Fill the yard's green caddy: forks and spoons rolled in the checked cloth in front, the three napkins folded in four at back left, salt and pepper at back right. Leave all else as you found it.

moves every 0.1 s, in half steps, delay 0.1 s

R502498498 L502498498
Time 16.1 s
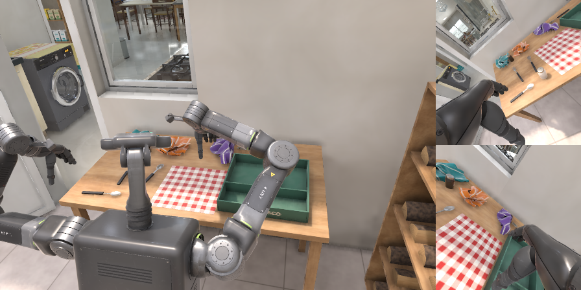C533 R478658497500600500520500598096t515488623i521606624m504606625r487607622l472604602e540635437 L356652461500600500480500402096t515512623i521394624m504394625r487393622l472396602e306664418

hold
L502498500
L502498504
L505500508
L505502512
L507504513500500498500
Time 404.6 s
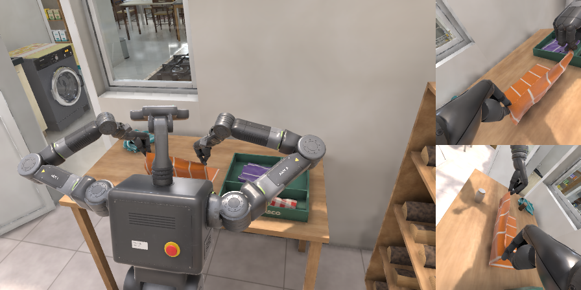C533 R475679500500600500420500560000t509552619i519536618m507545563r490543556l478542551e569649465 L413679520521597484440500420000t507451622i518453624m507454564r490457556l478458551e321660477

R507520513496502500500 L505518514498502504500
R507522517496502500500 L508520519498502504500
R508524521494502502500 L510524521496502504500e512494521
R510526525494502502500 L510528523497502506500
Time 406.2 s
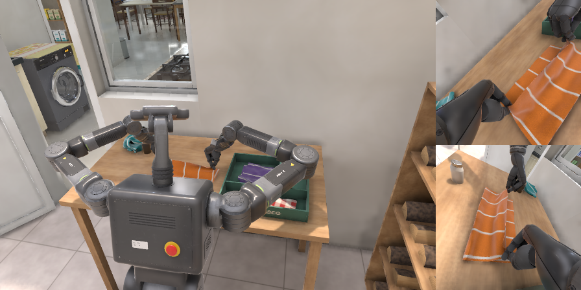C533 R483702523496599484424507564000t509552619i519537618m507545563r490543556l478542551e567662470 L420702543504596473438481424000t507451622i518453624m507454564r490457556l478458551e335660497

R512518529496502500500 L510518529499502506500e528496526
R510516525496502500500 L510516527498502504500
R510510523 L510510521498502504500
R507508517498502500500 L505508518498500504500
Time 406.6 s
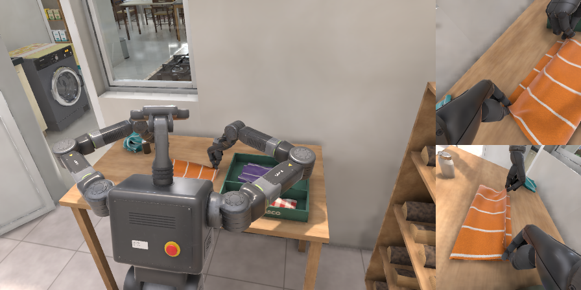C533 R485706529496598481425510565000t509552619i519537619m507545563r490543556l478542551e565665473 L422706549500596471438477425000t507451622i518453624m507454564r490457556l478458551e340660502

R505504510 L503504510
hold
hold
hold
hold
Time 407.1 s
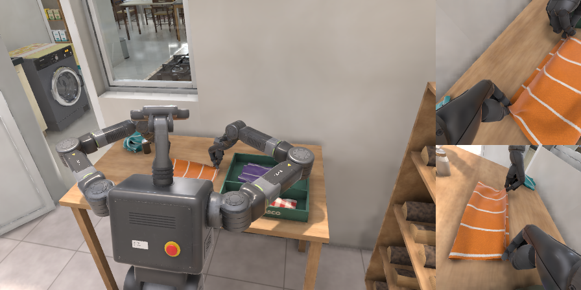C533 R486707531496598480425510566000t509552619i519537618m507545563r490543556l478542551e564666473 L422707551498596471438476425000t507451622i518453624m507454564r490457556l478458551e343660504

hold
L500496498
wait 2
Rt508503499i500501501m500500501r500500501 Lt509492498i501509496m500501500r500500501l500500501
Rt507492502i498512504m500498504r500499504l501498502 Lt508504501i499498500m500500502r500500503l501502503
Rt504480505i496522506m500499506r500498508l500499504 L502496498t507511501i497485501m500501505r500502507l501502506
Rt503476505i497527506m500499506r500498505l500498505 Lt506516501i497481501m500502509r500503508l501502507
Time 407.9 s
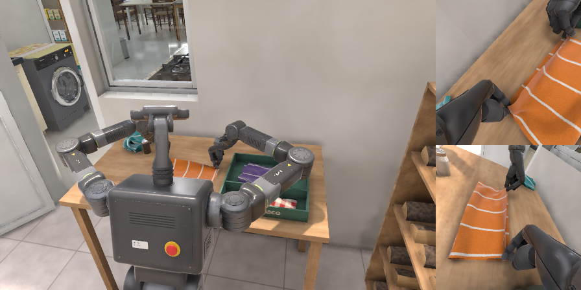C533 R486707531496598480425510566000t509551618i519538618m507544566r490541560l479540553e564666473 L422707551498596471438476425000t506452622i518453623m507455566r490458559l479460554e342660504

Rt504473506i495531507m500500506 Lt510523503i496478502r500502506
Rt506469507i494536509m500500506r500500502l500500502 Lt507517501i498487500m500502504r500501503l500501503
Rt513472505i495535506m500500502l501500502 Lt503508501i500496501m500500502r500500502
Rt505495501i499506501m500500502r500500502 Lt500501500i500501500
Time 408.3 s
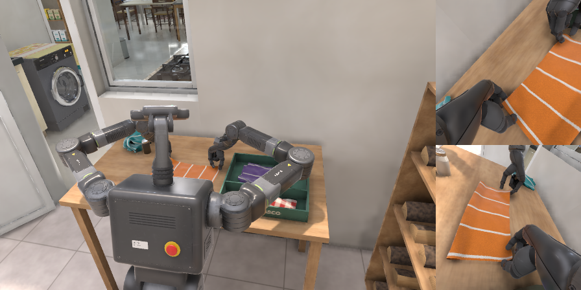C533 R486707531496598480425510566018t513524625i515570625m507544573r490540563l478540556e564666473 L423706551498596471438476425014t516474624i515431625m507457573r490460565l479461559e343660504

R500496500t501505500i501494500r500500502l500500502
Rt497509500i501489500l500500502 L500498500
Rt498506499 Li500501500
Rr500500501 L500496500
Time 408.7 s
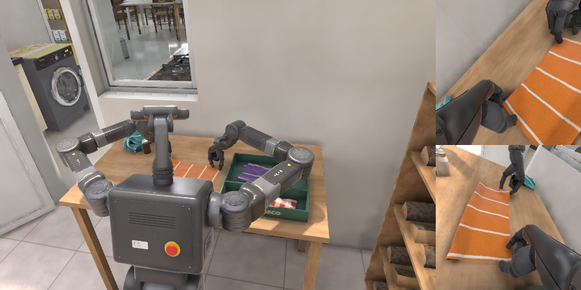C533 R486706531496598480425510566014t515526625i515567626m507544574r490540565l478539559e564666474 L423706551498596471438476425014t515473624i515433625m507456574r490460566l479461559e343660504

R500498500
hold
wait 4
R502496502 L502496502
R504492506 L503494508
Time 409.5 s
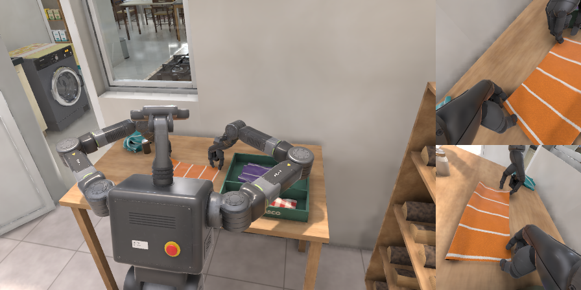C533 R486706531496598480425510566012t515528624i515567626m507544574r490540566l479539559e564666474 L423706551498596471438476425013t515473624i515433625m507456574r490460566l479461559e343660504

R505488512 L505490514
R505486516 L507486515
R505488518 L507486515
R507488515 L505488516
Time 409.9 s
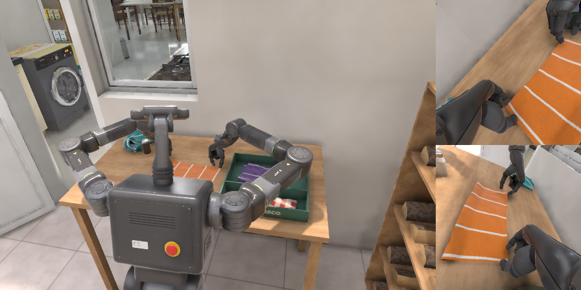C533 R487705534496598480425510566012t515528624i515566626m507544574r490540566l479539559e563665475 L424705554498596470438476425013t515473624i515433625m507456574r490460566l479461559e345659505

R505488512t500494501i500506500 L505486510500502500500t500506500i500494500
R503486508500498500500t500488501i500511500 L502482504502508498500t500511500i500488500
R498482504500494502500t500488500i500512499 L504476498504514498500t500516500i500484500
R496480504502494502500i500508500 L505474492504518498500t500514500i500486500
